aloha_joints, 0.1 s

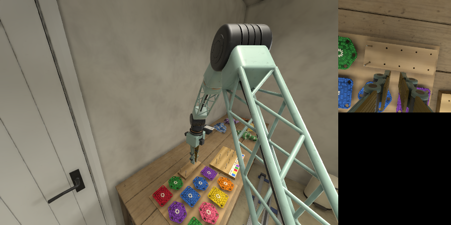R joints -2 36 109 -1 35 -41, 759 21 140, 1 -1 -100, 70 -72 2, 20. Torso joints 125. Base. Camera 73 210 776, 94 0 -34, 0 -100 0
[-0.035, 0.622, 1.899, -0.023, 0.609, -0.719, 0.11, 0.125, 0.000, 0.000, 0.000]

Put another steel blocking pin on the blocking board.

[-0.092, 0.611, 1.945, 0.001, 0.587, -0.682, 0.11, 0.125, 0.000, 0.000, 0.000]
